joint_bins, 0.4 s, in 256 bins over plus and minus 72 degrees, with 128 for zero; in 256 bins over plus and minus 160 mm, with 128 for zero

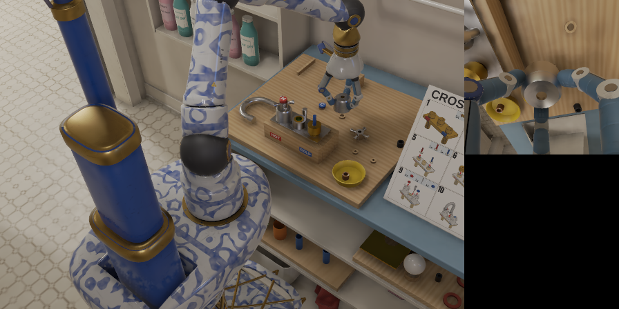R joints -32 31 -57 105 30 61 10, 483 -85 883, -2 0 -100, 69 -72 -1, 39, tips 0 -28 146, 24 14 146, -24 13 146. Torso joints 431. Base. Camera -485 -652 1799, 49 52 -70, 65 -76 -10

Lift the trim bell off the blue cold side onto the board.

148 155 142 103 143 129 124 43 128 128 128 128 128 128 128 128 128 128 128 128 128
